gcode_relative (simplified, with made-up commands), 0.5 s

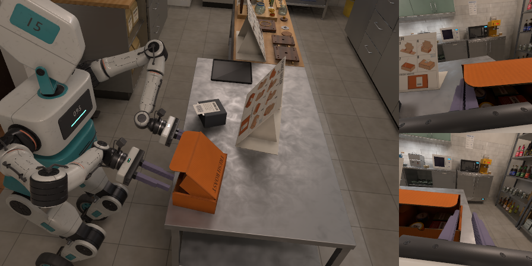R 533 -110 143, 96 1 -28, 0 -100 -4, 36. L 592 136 121, 96 6 -26, 7 -100 4, 2. Base. Camera 785 -789 1023, -16 73 -67, 96 26 5

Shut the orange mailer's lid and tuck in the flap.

T1 G91 G1 X33.2 Y-18.5 Z65.3 A10.5 B23.8 C7.3 S36.1
T2 G91 G1 X0.0 Y0.0 Z0.0 A0.0 B0.0 C0.0 S0.0
